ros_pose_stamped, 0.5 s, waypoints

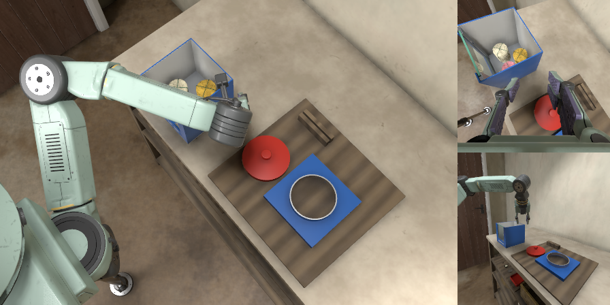R 672 88 1008, 34 47 -82, 87 -48 8, 54. Base. Camera 377 -316 1972, 21 30 -93, 77 -63 -3
pose: {position: {x: 0.6722, y: 0.0881, z: 1.0082}, orientation: {x: -0.813, y: -0.497, z: -0.280, w: 0.119}}
gripper: {position: 0.0535}
base: {forward: 0.0000, left: 0.0000, turn_left: 0.000}

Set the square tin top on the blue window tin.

pose: {position: {x: 0.6883, y: -0.0142, z: 0.9874}, orientation: {x: -0.882, y: -0.310, z: -0.347, w: 0.073}}
gripper: {position: 0.0473}
base: {forward: -0.0001, left: 0.0000, turn_left: 0.000}
